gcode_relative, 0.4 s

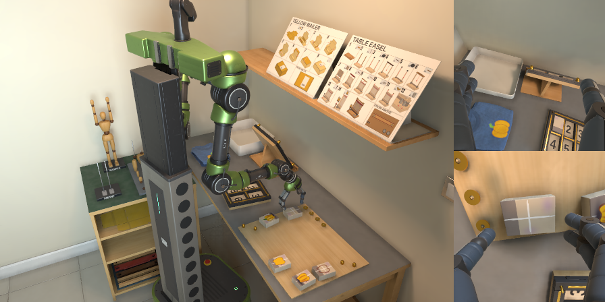R 399 -299 77, -2 -7 -100, -95 32 0, 87, tips 0 -52 146, 12 51 147, -12 51 147. L 474 323 516, 82 -18 -55, -14 -98 11, 126, tips 0 75 145, 12 -74 147, -12 -74 147. Base. Camera -790 -1274 1268, 54 67 -50, 77 -64 -3

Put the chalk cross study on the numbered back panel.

T1 G91 G1 X0.5 Y-0.9 Z-28.8 A0.0 B0.0 C0.0 S87.3
